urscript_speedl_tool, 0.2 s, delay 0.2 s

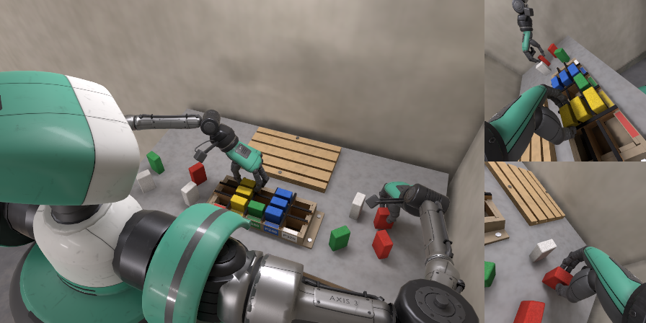R 323 816 541, 1 100 0, 4 0 100, 29, tips 15 26 125, 24 69 126, 6 69 125, -10 40 66, -21 39 60. L -48 808 659, 0 100 -1, -91 0 42, 41, tips 15 -18 124, 24 -74 125, 7 -75 125, -10 -43 56, -22 -41 51. Base. Camera 882, -6 73 68, 100 8 0

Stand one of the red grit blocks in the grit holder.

speedl(in_tool([0.000, 0.000, 0.000, 0.00, 0.00, 0.00]), a=5) # right
rq_move(235) # right
set_thumb([0.000, -0.012, 0.001]) # right
set_index([0.000, -0.006, 0.001]) # right
set_middle([0.000, -0.005, 0.001]) # right
set_ring([0.000, 0.000, 0.000]) # right
set_little([0.000, 0.000, 0.000]) # right
speedl(in_tool([0.002, 0.002, -0.054, 0.00, 0.00, 0.00]), a=5) # left
rq_move(129) # left
set_thumb([-0.001, 0.014, 0.000]) # left
set_index([0.000, -0.010, 0.002]) # left
set_middle([0.000, -0.012, 0.001]) # left
set_ring([0.000, 0.000, 0.000]) # left
set_little([0.000, 0.000, 0.000]) # left
set_base([0.000, 0.000, 0.00])
